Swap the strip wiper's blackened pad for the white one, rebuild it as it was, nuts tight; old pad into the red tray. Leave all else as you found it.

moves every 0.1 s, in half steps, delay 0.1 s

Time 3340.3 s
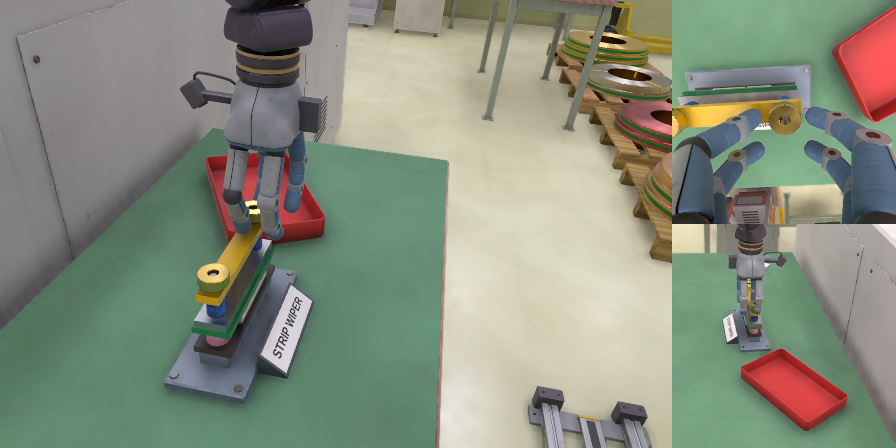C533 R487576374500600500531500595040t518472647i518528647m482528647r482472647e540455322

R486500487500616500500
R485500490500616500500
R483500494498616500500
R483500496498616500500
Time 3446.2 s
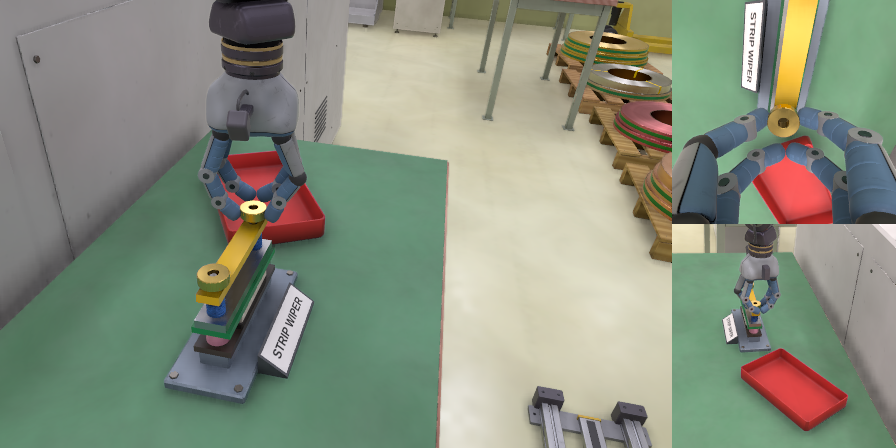C533 R482576380500600500402500480024t519480646i518520646m482509643r482493642e537458326

R483500492500380500500i501484494m500496499
R485498490500380500500t499511496i501484494r500503499
R485498490502382502500i501485495
R490498485502382502500
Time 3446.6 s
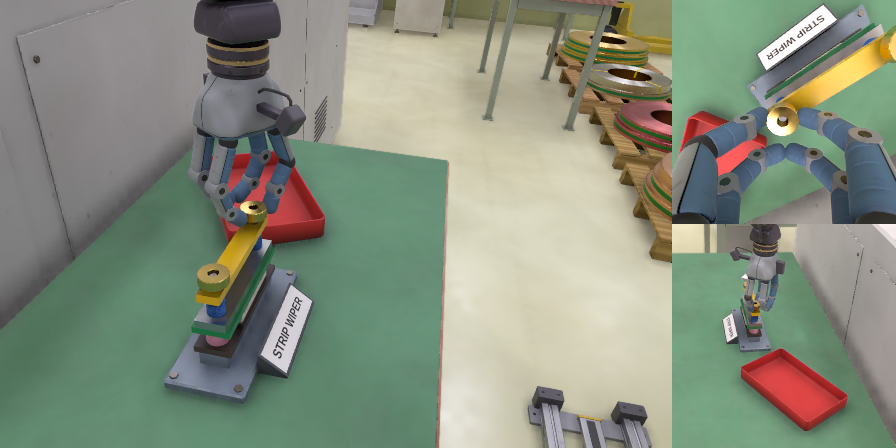C533 R480576378501600500440500420023t520480646i518519646m482508642r482494642e535458325

R492500485502380502500i501486495m500498499r500502499
R498500482500380500500t499510496i501486495m500499499r500501499
R502500482500384500500t499510497i501486496
R502500484500404500500i501486496r500501500
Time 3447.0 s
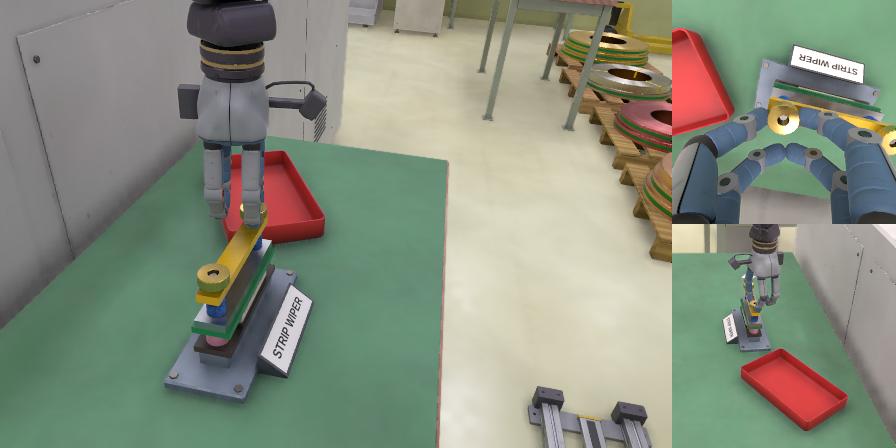C533 R479576375500600500528500404024t519480646i518520646m482508642r482494642e535457323

R505500489500428500500t499511497i502485495r500502500
R501500494500460500500t499512496i502485494m500498499r500503499
Rt499510497i502488496m500501501r500499500
Rt499509497i502488496r500499500
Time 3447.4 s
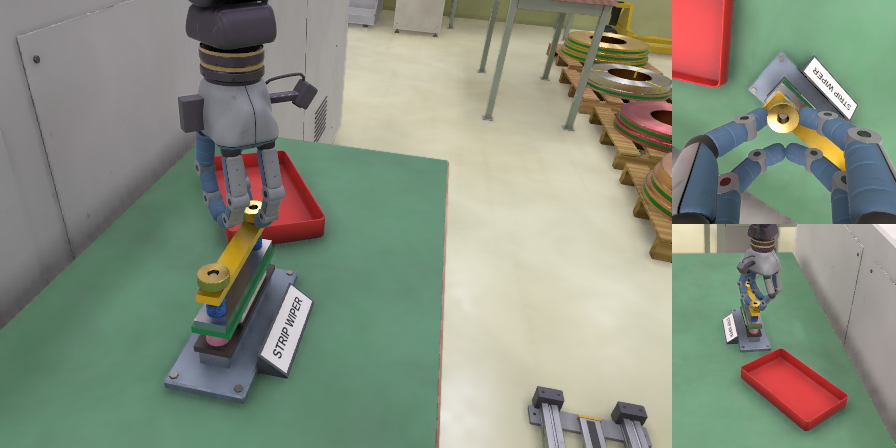C533 R480576373500600500558500418024t519480647i518520646m482508642r482494642e536457322

Ri502488496
Rt500507498i501491497
R500500500500504500500t500502499i500497499
R498500500500512500500t500499500i500501500
R496500502500528500500m500501500r500499500
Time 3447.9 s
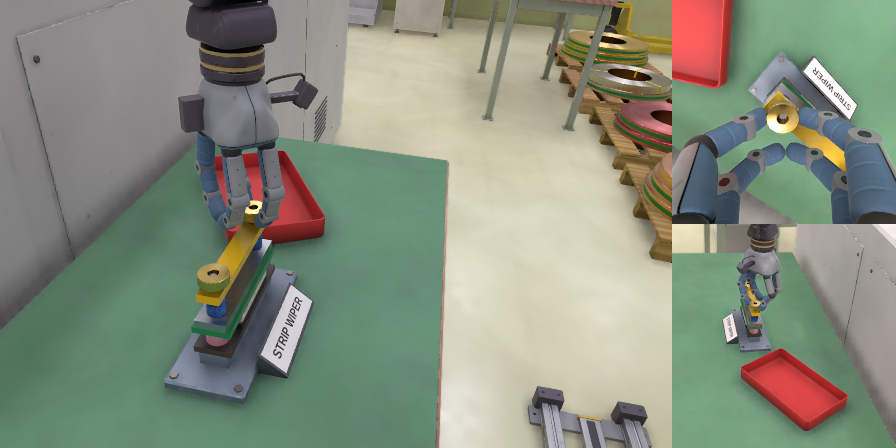C533 R480576373500600500556500417025t519479647i518520646m482509643r482493642e536457322

R497500506500546500500i500501500
R497500510500572500500t500499500i500501500m500502500r500498500
R498500514500594500500t500497500i500503500m500503500r500496500
R500502516498606500500t500493500i500507500m500511502r500489502
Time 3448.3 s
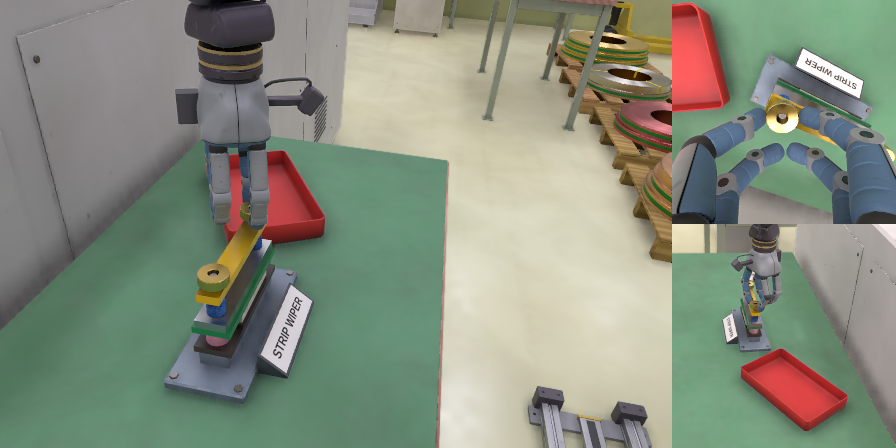C533 R479576375500600500511500401030t519476647i518522646m482511643r482491642e535458323

R502500516498608500500m500514502r500484503
R506500515498608500500t500497499i500504500m500514502r500485503
R508500515500608500500m500509502r500489502
R512502515500610500500t500501500m500506502r500494502
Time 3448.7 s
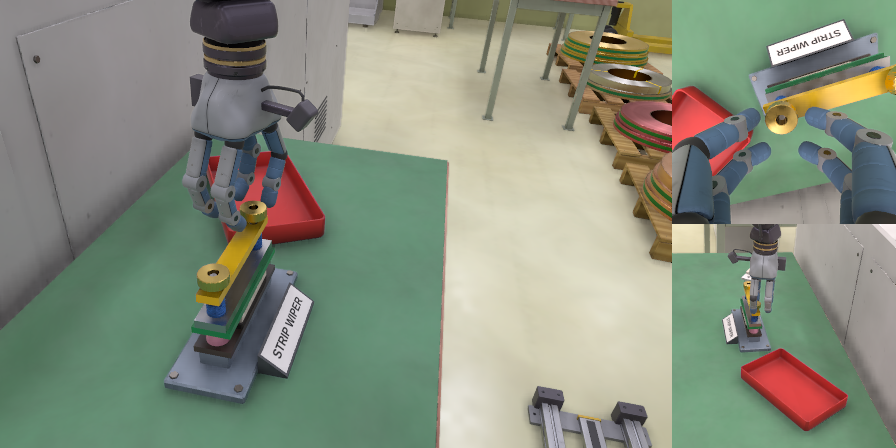C533 R480576378500600500447500415041t519471647i518528646m482524645r482477645e535458325

R513500511500610498500
R515500506498610498500
R515500504498608500500r500499500
R516500502500608500500
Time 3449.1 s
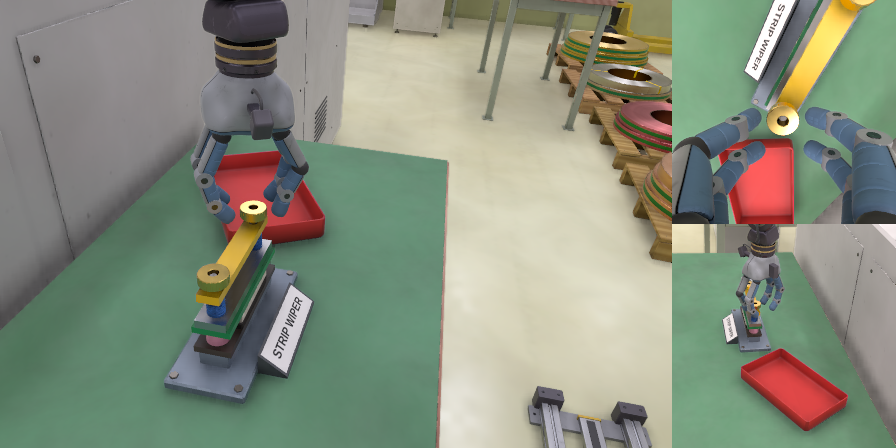C533 R482576380500600500403500476040t519472647i518528646m482528647r482473647e536458326

R516500500500610500500
R516500496500610500500
R515500492498610500500
R513500488498608500500
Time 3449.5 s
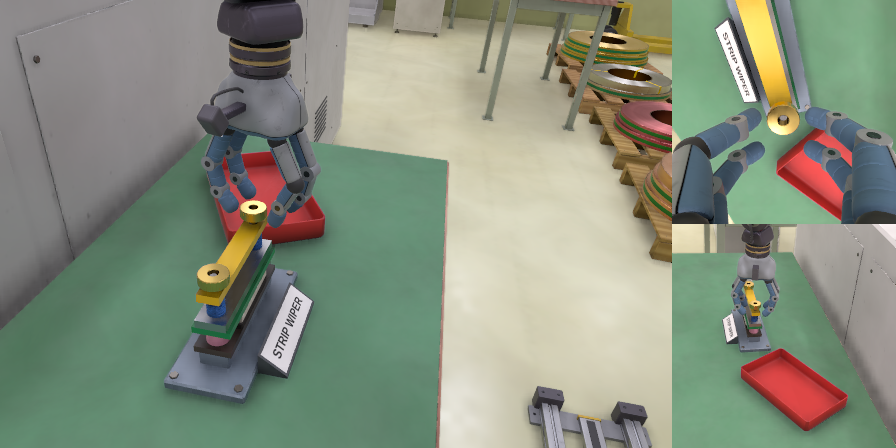C533 R486576379500600500418500558040t519472647i518528646m482528647r482472647e539457325

R511500489500608500500
R508500485500608500500
R506500485498602500500
R503500490498568500500
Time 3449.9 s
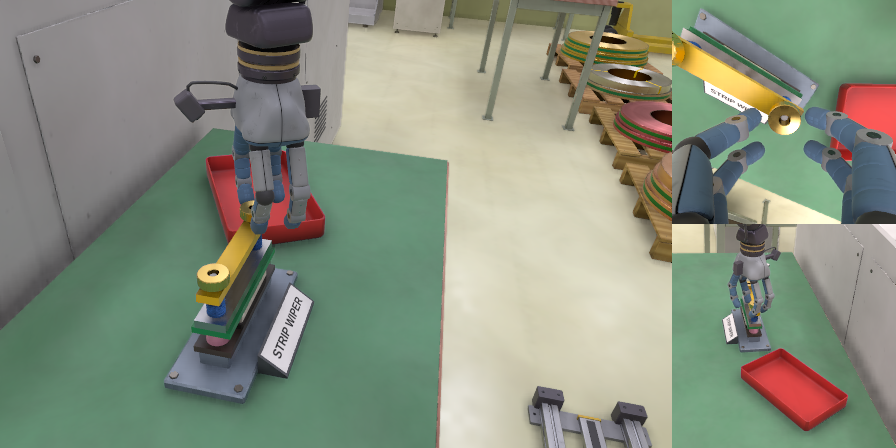C533 R488576377500600500479500598040t519472647i518528646m482528647r482472647e540455323

hold
hold
hold
Rt500504500i500497500m500496500r500503500
Rt500505500i500493500m500495500r500505500
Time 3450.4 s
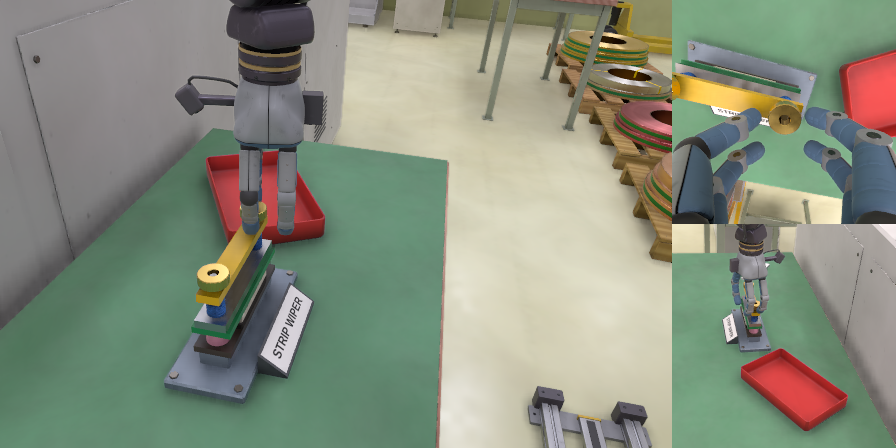C533 R488576376500600500491500600039t519472647i518528646m482527647r482472647e540455323

Rt500505500i500495500m500495500
Rt500505500i500495500m500495500r500505500
Rt500505500i500495500m500495500r500505500
Rt500505500i500500501r500505500
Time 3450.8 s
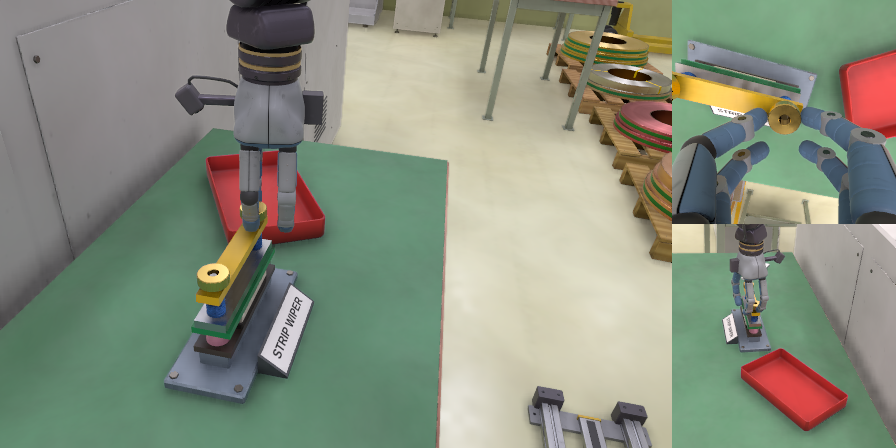C533 R488576376500600500491500600028t519478647i518523647m482522647r482477647e540455323

Rt500503499i500496499m500496499r500504499
Rt500506497i500489496m500491496r500508497
Rt500510495i500482493m500486494r500513494
Rr500512495
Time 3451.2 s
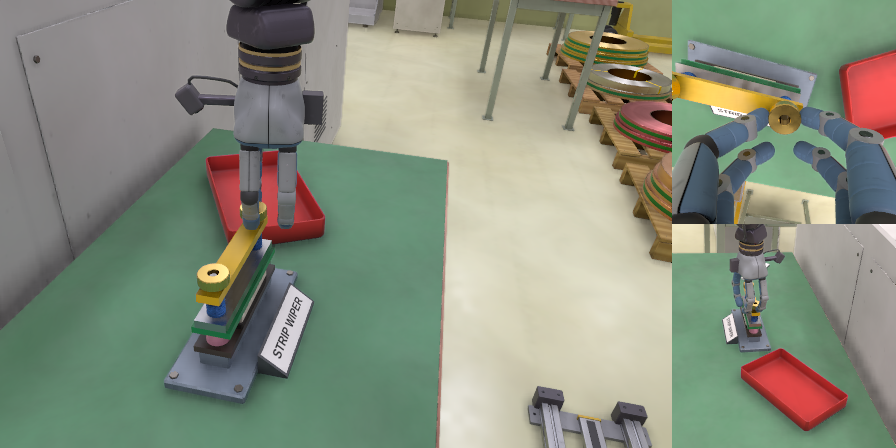C533 R488576376500600500491500600024t519481646i518521646m482512644r482486644e540455323

R500500500500496500500t500511496i500482494m500491497r500509497
R498498502500486500500
R498498504500468500500
R497498508500450500500
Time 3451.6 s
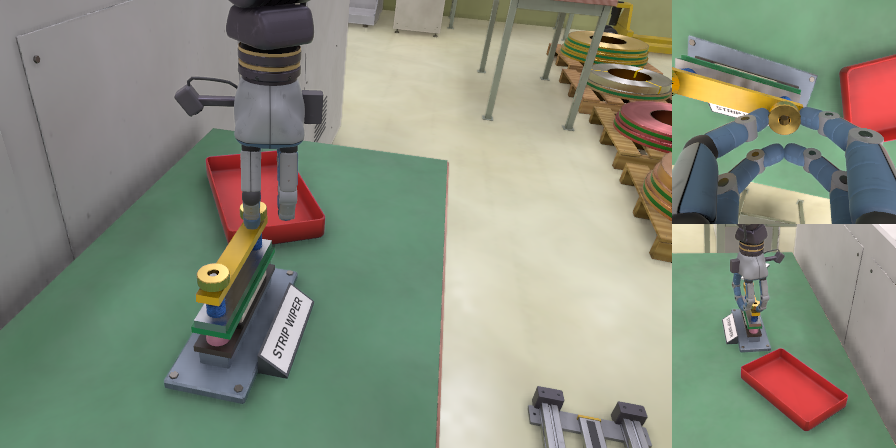C533 R488576377500600500481500598024t519481646i518521646m482506642r482493642e540455323

R495498511502428500500
R493500513502406500500
R491500513500392500500
R489500513500388500500i500484495m500498500r500502500
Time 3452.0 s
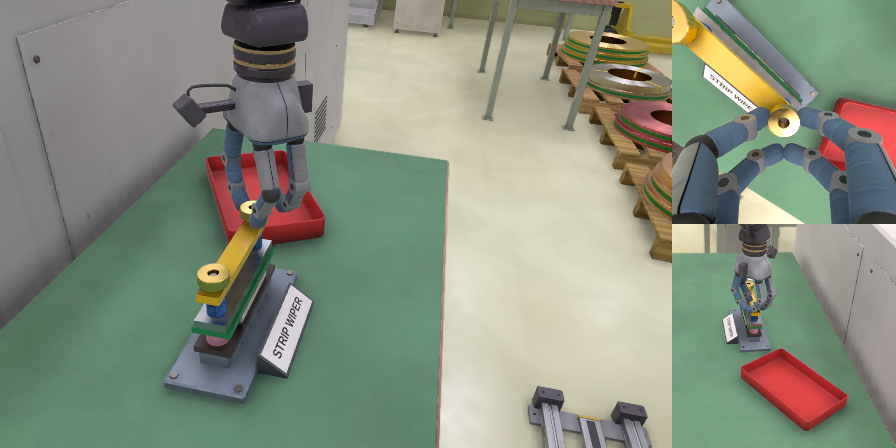C533 R486576379500600500429500570024t520481646i518520646m482506642r482493642e539457325

R485500508500388500500
R485498508502386502500t498510497i500486495m500499500r500501500
R485500506502386502500i501487495m500500499r500500499
R484500504502388502500t498509497i501490496m500501500r500499500
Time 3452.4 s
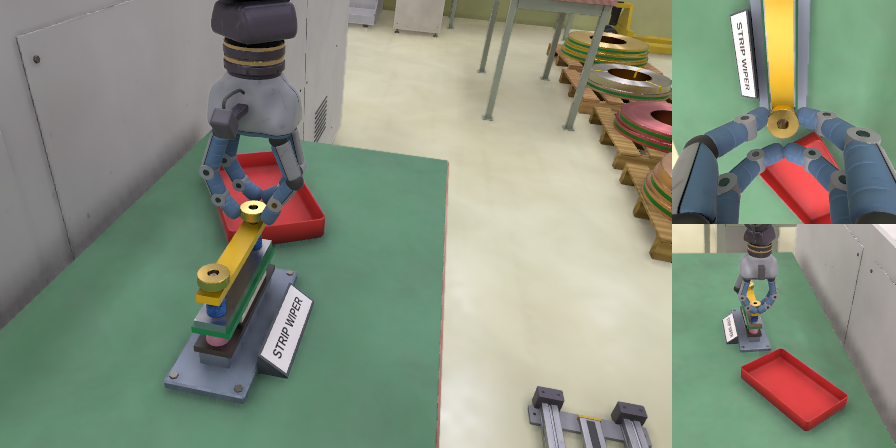C533 R484576380500600500400500509023t520480646i518519646m482506642r482493643e537457325

R484500500502388500500t499508498i501491497m500503501r500497501
R483500494502386500500t499507498i501492498m500504502r500496502
R485500490502386500500t499509497i501488496m500501500r500499500
R486500487500388500500i501488496
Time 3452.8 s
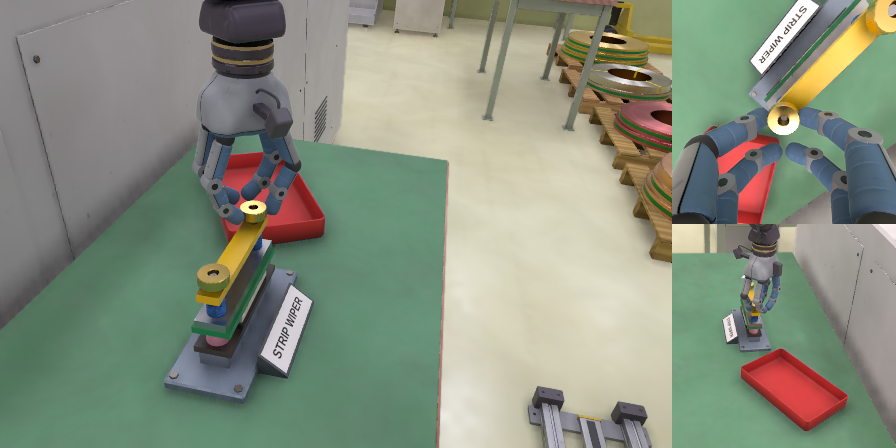C533 R480576379500600500430500429025t519480647i518520646m482510643r482489644e536458325

R490500485500388500500i501489496
R490500485500388502500i501489497m500499500r500501500
R498500482502388502500t500511497i501488496m500498500r500502500
R500500482502388502500t500512496i501486495m500497499r500503499
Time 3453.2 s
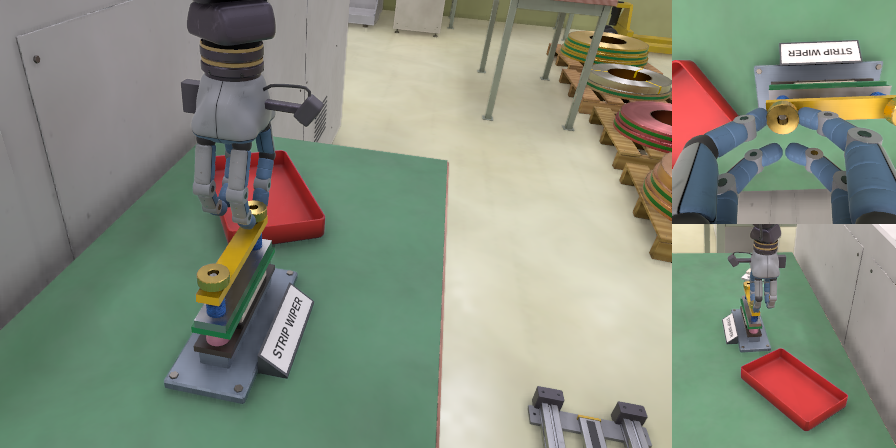C533 R479576376500600500500500400024t519479647i518520646m482508643r482491643e535458324

R502500484500398500500i501486495
R505500487500418500500t499510496i501488496m500500499r500499500
R505500491500446500500t499509497i501490497m500502501r500498501
R502500496500474500500t499508497i501491497m500503501r500497501
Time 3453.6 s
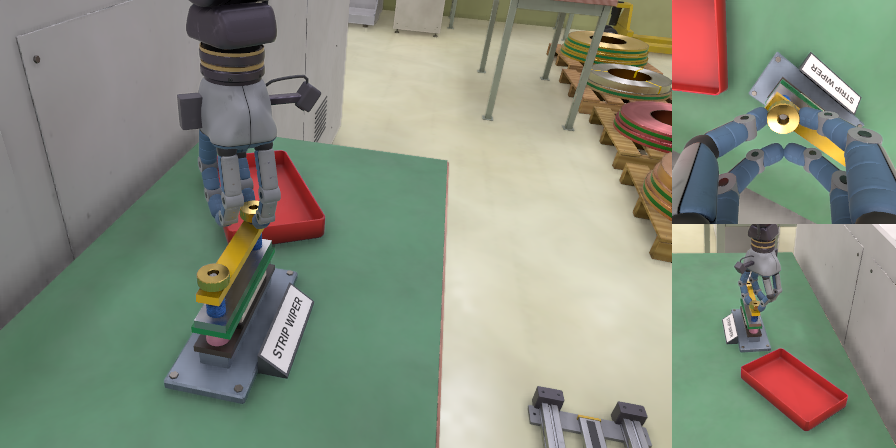C533 R480576373500600500555500416024t519479647i518520646m482507642r482491643e536457322

R500500498i501491497
Rt499509497i501491497
Rt499510497i501489497m500499500r500501500
R500500500500502500500t500505499i501494499m500499500r500501500
R500500500500508500500t501500500i500500501
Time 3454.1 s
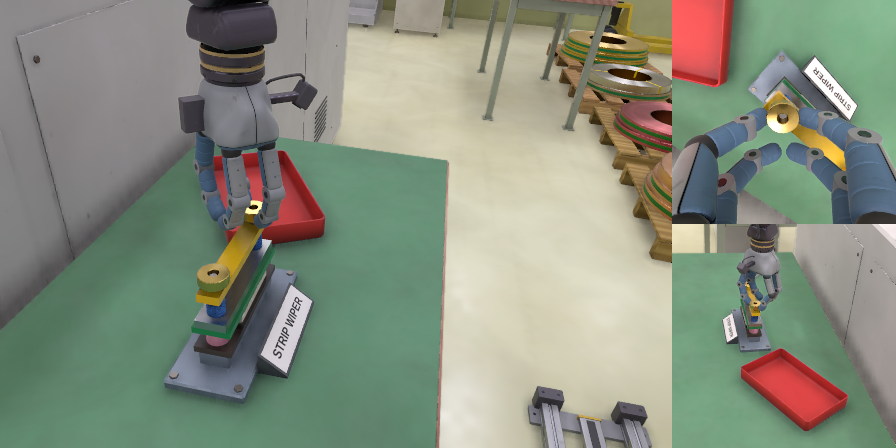C533 R480576373500600500558500418024t519479647i518520646m482509643r482490643e536457322

R498500502500520500500t500499500i500501500m500501500r500499500
R496500504500534500500m500502500r500498500
R497500508500560500500t500500499i500501499
R498500514500588500500t500499499i500501499m500503500r500497500
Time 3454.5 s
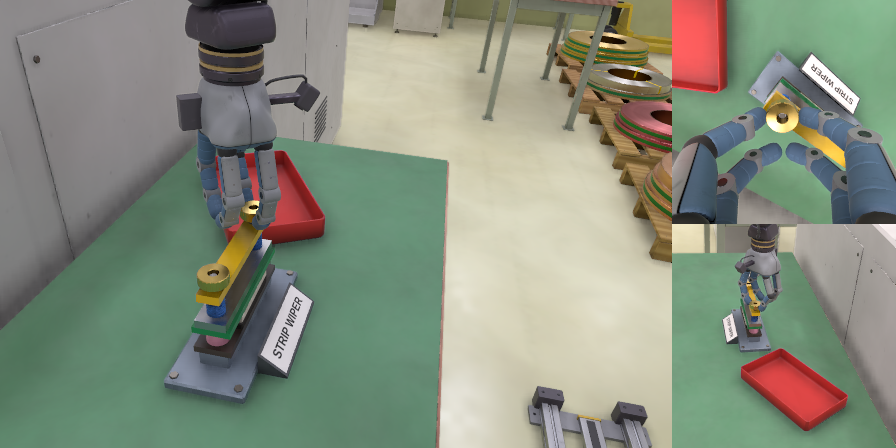C533 R479576374500600500542500409028t519477647i518521647m482510643r482489643e536457323

R500500516498608500500t500496500i500505500m500506501r500494501
R500500518498614500500t500493500i500507500m500514502r500487502
R504500518498616498500t500495500m500514503r500487503
R508502515500616498500i500503500m500512502r500489502
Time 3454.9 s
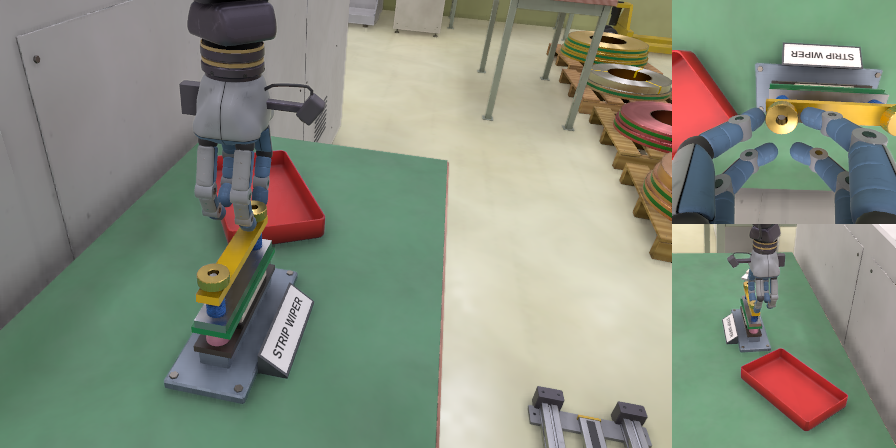C533 R479576377499600500479500402035t519474647i518525646m482515644r482484644e535458324

R512500513500616500500t500501500m500507502
R514500513500616500500
R515500510498616500500r500498501
R517502504498616500500
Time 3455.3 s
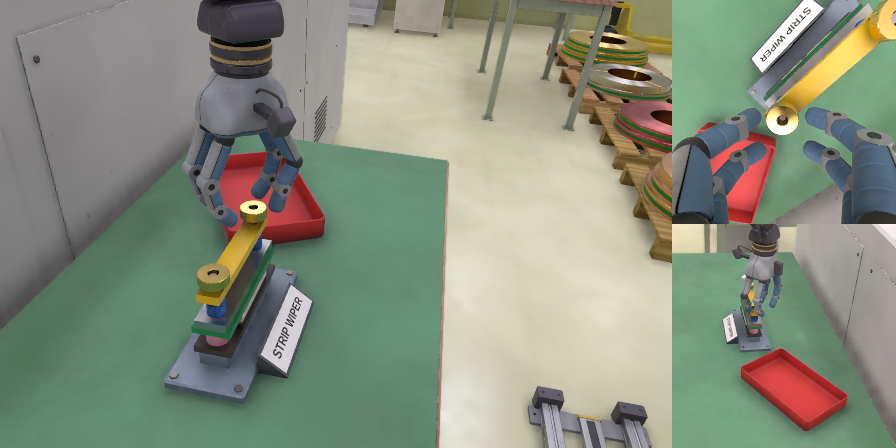C533 R481576380500600500410500457040t519472647i518528646m482527647r482473646e536458326

R518500500500616500500
R518500498500616500500
R516500496498616500500
R515500492498616500500
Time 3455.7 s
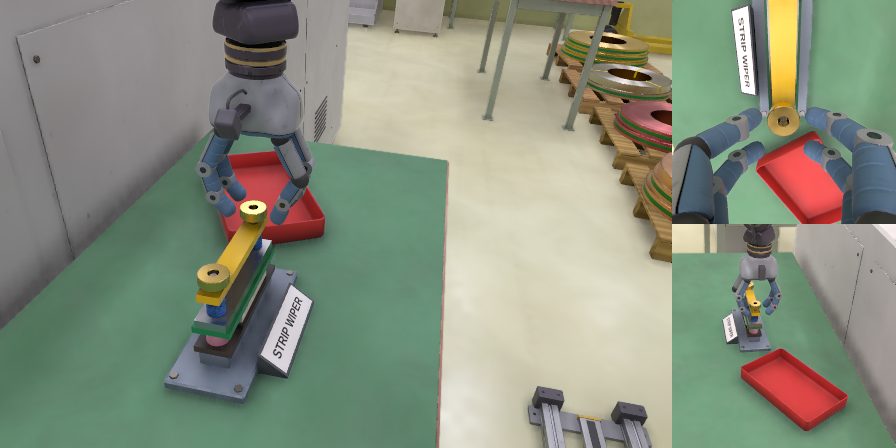C533 R485576380500600500407500536039t519472647i518528646m482527647r482472647e538457325

R513500488498616500500
R510498485500616500500
R508500483498616498500
R504500483498616498500
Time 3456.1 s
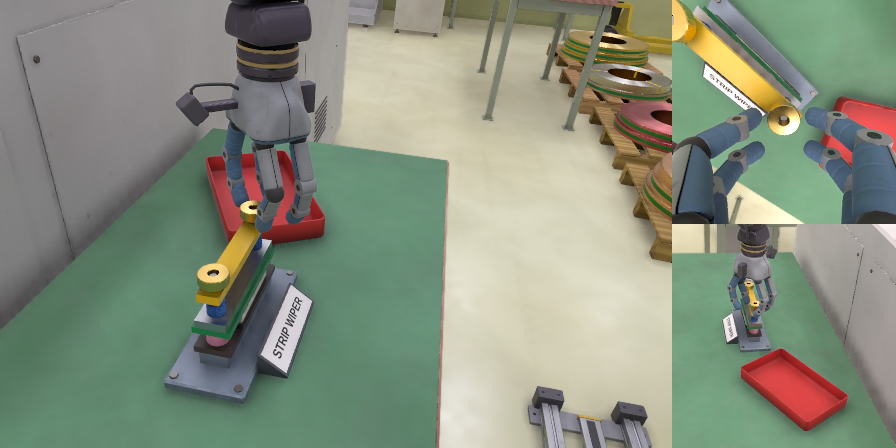C533 R487576378499600500453499588039t519472647i518528646m482527647r482472647e540456324

R500500484498616500500
R496500482500616500500
R494500483500616500500
R490500485500616500500
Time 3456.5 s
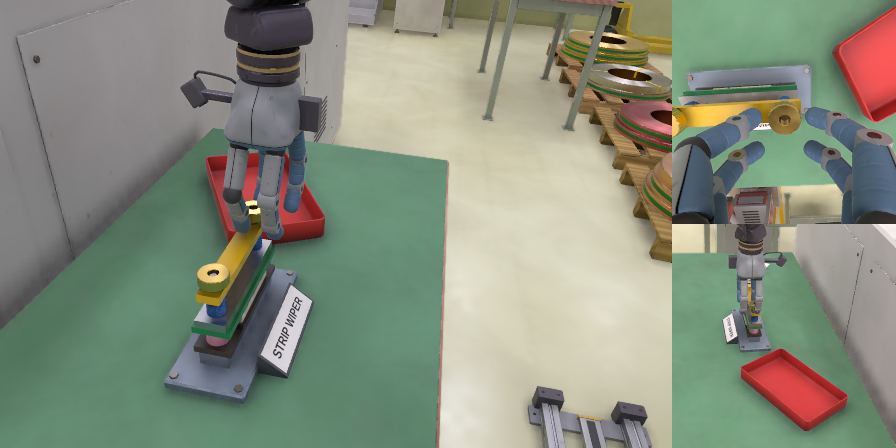C533 R487576374500600500541500591039t519472647i518528646m482527647r482472647e540455321

R488500487498616500500
R485502490498616500500
R483502494498616500500
R482500498498616498500
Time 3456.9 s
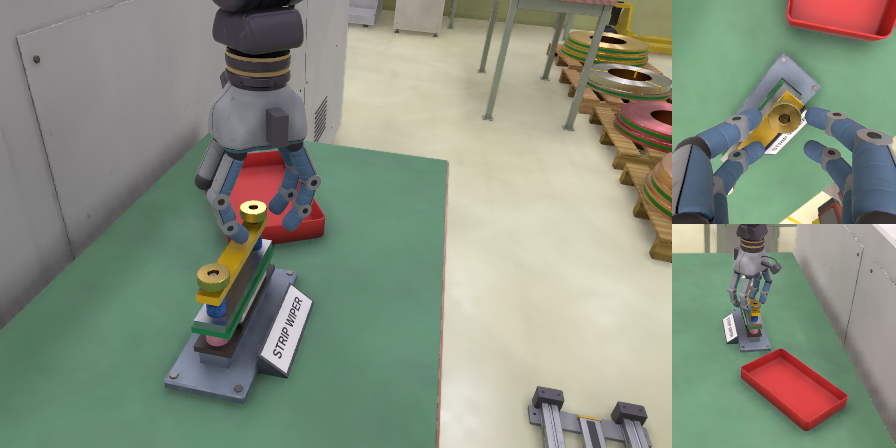C533 R485576372500600500591500542039t519472647i518528646m482527647r482472647e539455321

R482500502498616498500
R484500504500616500500
R488500503500592500500
R492500503500548500500
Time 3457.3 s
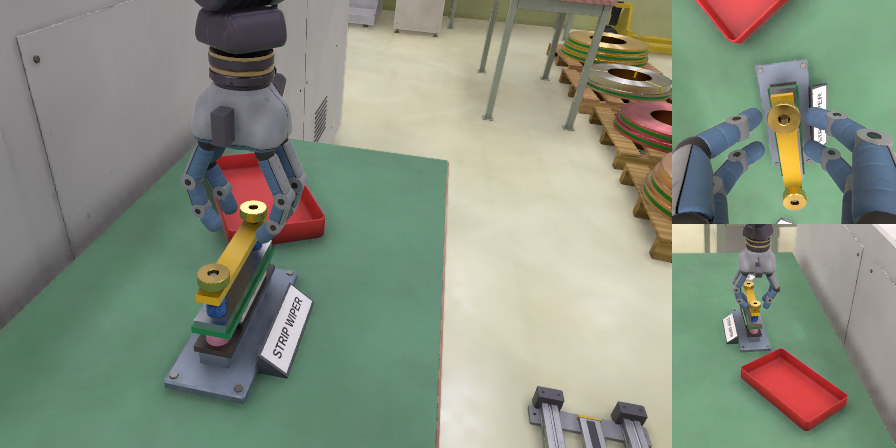C533 R481576372500600500589500455039t519472647i518528646m482527647r482472647e537456321

hold
R500500500
hold
Rt499504500i500497501m500496500r500504500
Rt499505500i500494500m500495500r500506500
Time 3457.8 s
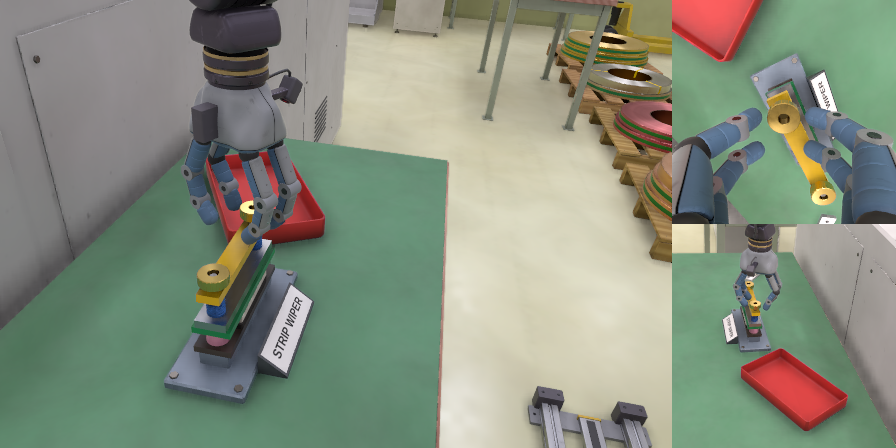C533 R481576372500600500583500445039t519472647i518528646m482527647r482472647e537456322

Rt500505500i500495500m500495500
Rt500505500i500495500m500495500r500506500
Rt500505500i500495500m500495500r500505500
Rt500501500i500499500m500499500r500502500
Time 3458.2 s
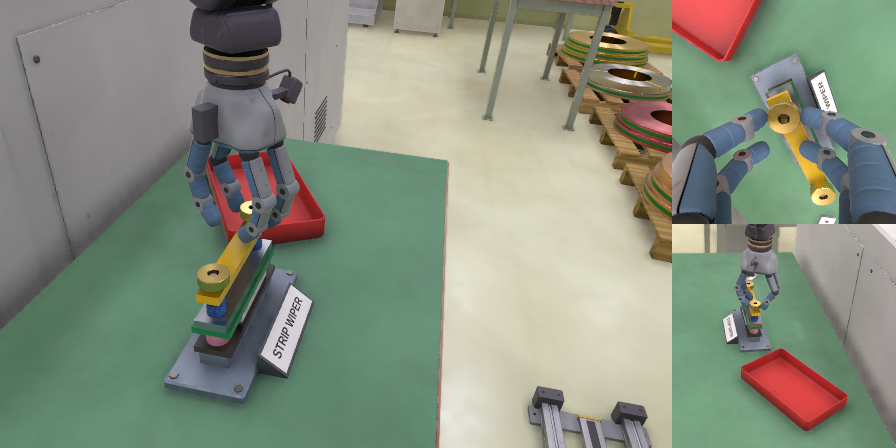C533 R481576372500600500583500445028t518478647i518523647m482522647r482479647e537456322

Rt500505498i500493498m500494498r500506498
Rt500509496i500487495m500489495r500512495
Rt500512496i500483494m500485494r500515494
Rt500511496
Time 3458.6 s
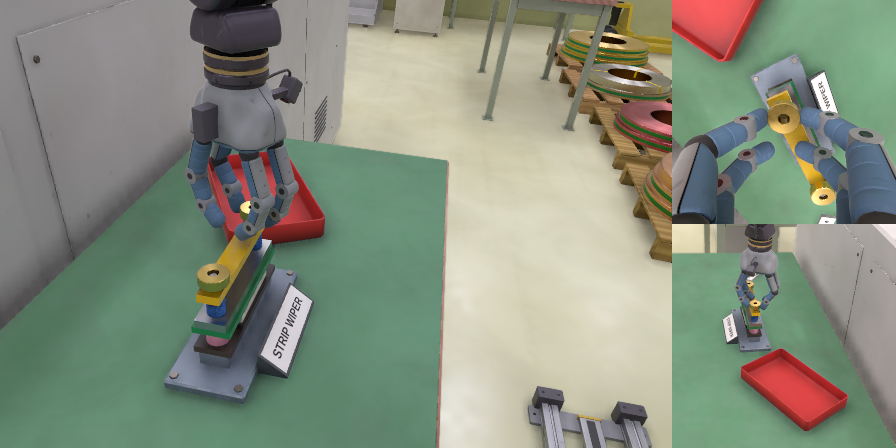C533 R481576372500600500583500445025t518480646i518521646m482514644r482487644e537456322

R502500500500496500500t500512496i500483494m500493498r500507498
R502500498500486500500
R504498498500470500500
R508498497500450500500
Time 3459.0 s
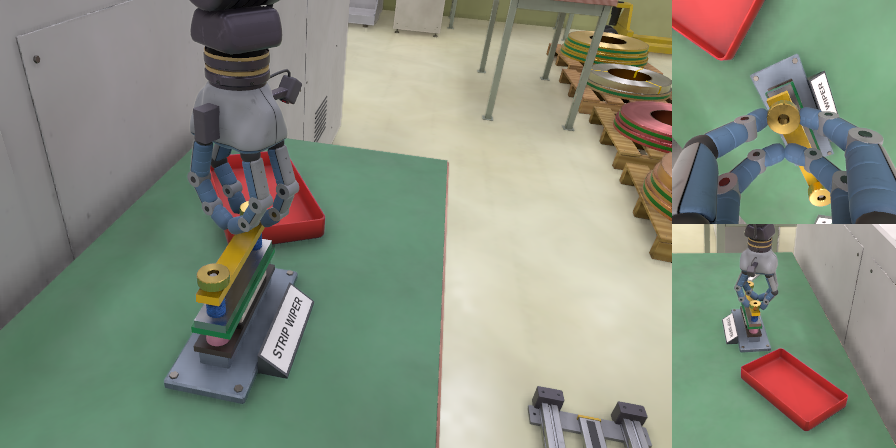C533 R481577372500600500586500448024t518480646i518520646m482507642r482494642e537456322

R512500497500426500500
R516500496502402500500t500510497i500485496m500499500r500501500
R516500500502388500500i500486496
R517498504500382500500t499510497i500487496m500500501r500499500
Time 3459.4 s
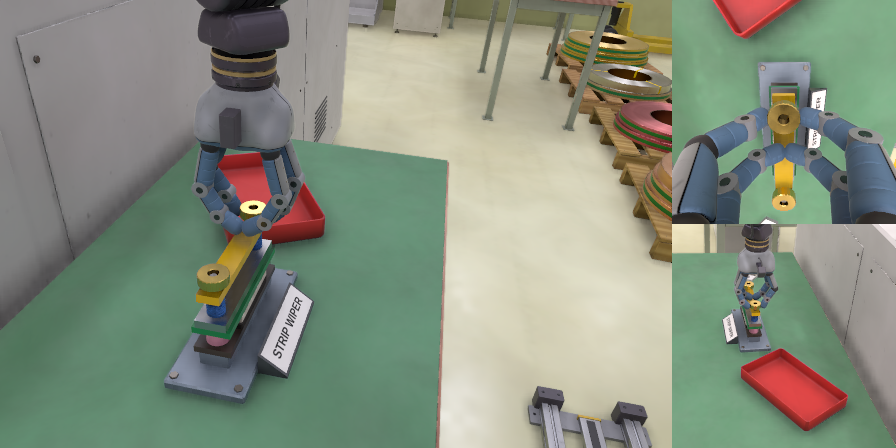C533 R484576371500600500600500504024t519480646i518520646m482507642r482494642e538455321

R515500508500380500500t499508497i500488496m500501501r500499500
R515500510500380502500t499507498i500489497m500503501r500497501
R514500513502382502500t499506498i500491497m500504501r500496501
R508500515502382500500t499505498i500492497m500504501
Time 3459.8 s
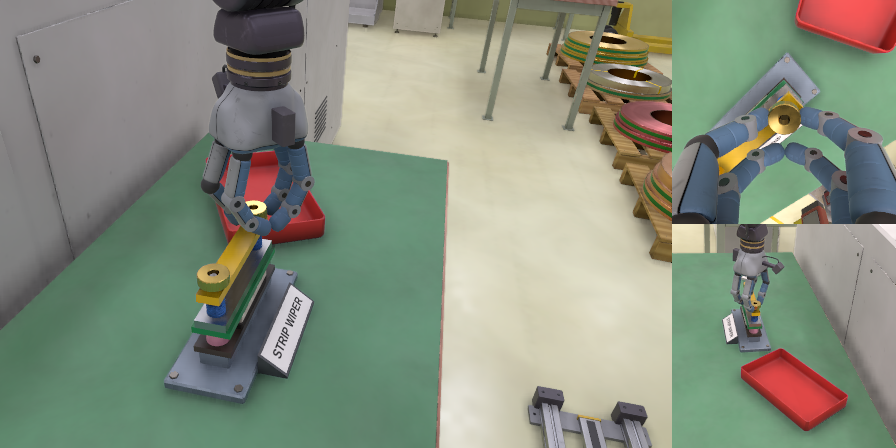C533 R486576373500600500572500569024t519481646i518521647m482508643r482492643e540455321

R506500515502380500500m500503501r500497501
R502500518500380500500i501490497m500501500r500499500
R500498518500380500500t500509497i501485495m500496498r500504498
R496500519502382500500m500494498r500505498
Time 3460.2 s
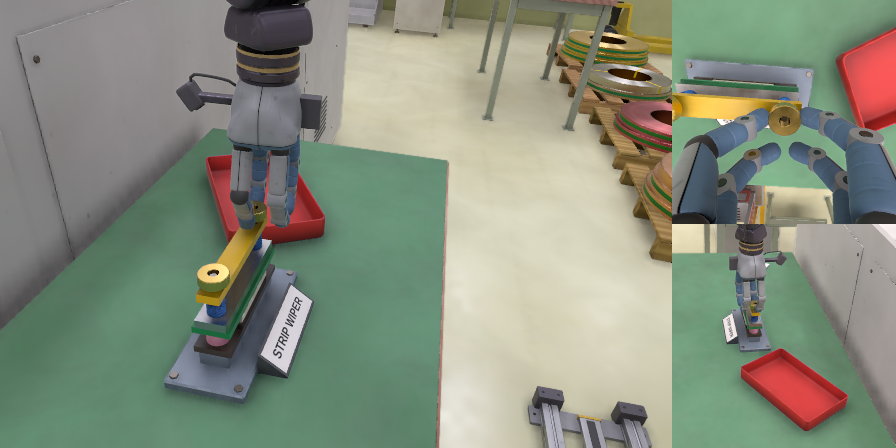C533 R488576376500600500488500599025t518480646i518521646m482512644r482489644e540456323

R492500515502382500500t500510497i501484495r500506498
R489500513502382500500t499511496i501483494m500495498r500505498
R487500512500380500500t499510497i501486496m500499500r500501500
R485500508500380500500i501486495
